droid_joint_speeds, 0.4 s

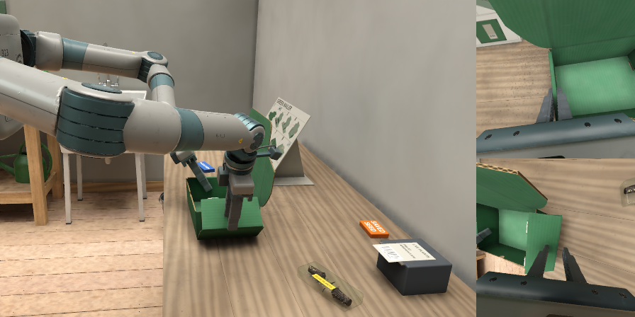R joints 81 45 -94 85 101 -67 34, 665 -243 93, -1 34 -94, 2 -94 -34, 35. L joints 83 24 -111 109 -137 73 -79, 645 78 54, 52 2 -86, 3 -100 0, 9. Torso joints 746. Base. Camera 483 -1150 542, 20 93 -30, 98 -19 5

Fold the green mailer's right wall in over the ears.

[0.04, -0.16, -0.05, 0.05, -0.04, 0.04, 0.20, 0.64, 0.00, 0.00, 0.00, 0.00, 0.01, 0.00, 0.00, 1.00, -0.003, 0.000, 0.000, 0.000]
